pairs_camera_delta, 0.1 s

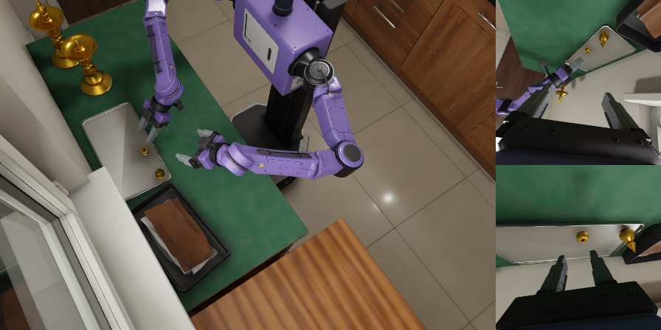R -367 -111 1394, -50 71 49, 70 67 -25, 44. L -174 -60 1195, -70 -21 68, -57 74 -37, 93. Base. Camera 1335, 7 -41 -91

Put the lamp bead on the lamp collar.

R: position x=-5 y=+29 z=+16 rotation rx=+0.2 ry=-1.0 rz=-2.3 | L: position x=+0 y=+0 z=+0 rotation rx=+0.0 ry=+0.0 rz=+0.0 | base forward=+0 left=+0 turn_left=+0.0
